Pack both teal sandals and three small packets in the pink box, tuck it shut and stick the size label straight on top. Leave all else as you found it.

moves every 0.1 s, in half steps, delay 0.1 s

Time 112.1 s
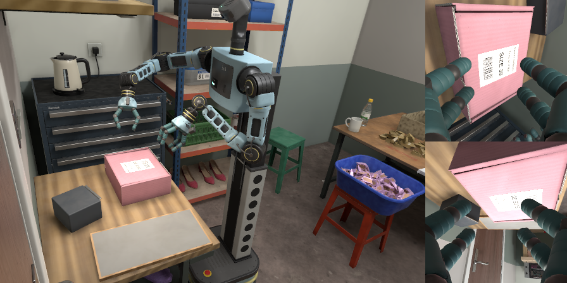C527 R412654571506582443597508523051t518467631i519533631m481533631r481467631e438601673 L462655542444576468434435461050t519533631i519467631m481467631r481533631e554653536

hold
hold
R506498502 L508500500
hold
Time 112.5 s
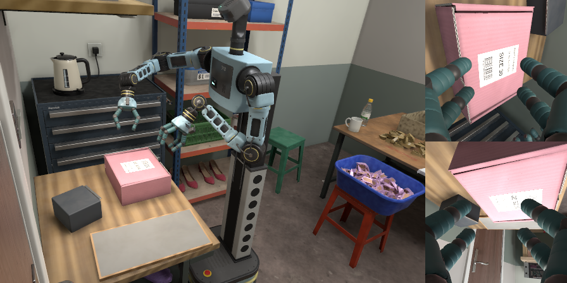C527 R412654571507582443597508523050t518467631i519533631m481533631r481467631e438601673 L462655542444576467434435461049t519533631i519467631m481467631r481533631e555653536

hold
R504498499 L504498499
hold
hold
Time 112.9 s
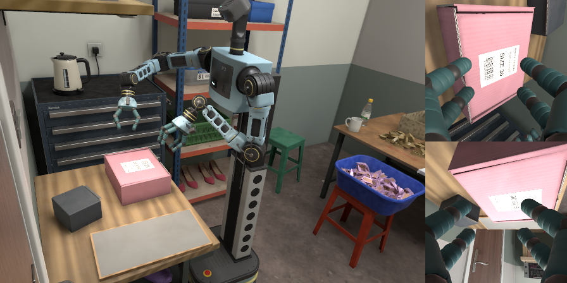C527 R412654571507582443597508523050t518467631i519533631m481533631r481467631e438601673 L463656542444576467434435461049t519533631i519467631m481467631r481533631e555653536

hold
hold
hold
hold
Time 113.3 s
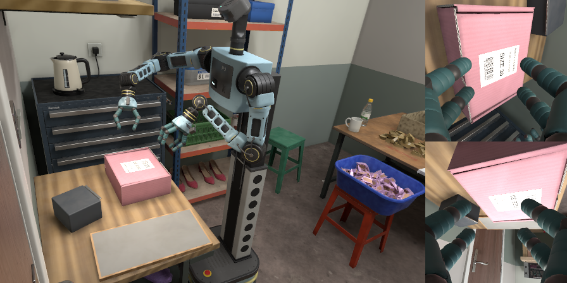C527 R413654571507582443597508523050t518467631i519533631m481533631r481467631e438601673 L463655542444576467434435461049t519533631i519467631m481467631r481533631e555653536

hold
hold
hold
hold
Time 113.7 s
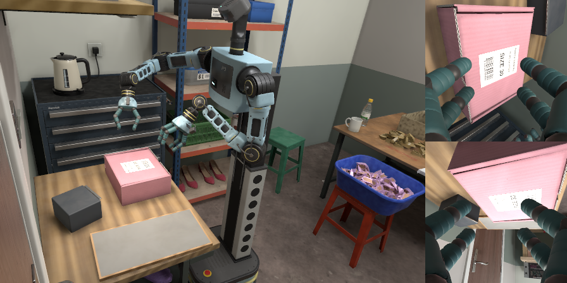C527 R413654571507582443597508523050t518467631i519533631m481533631r481467631e438601673 L463655542444576467434435461049t519533631i519467631m481467631r481533631e555653536

done
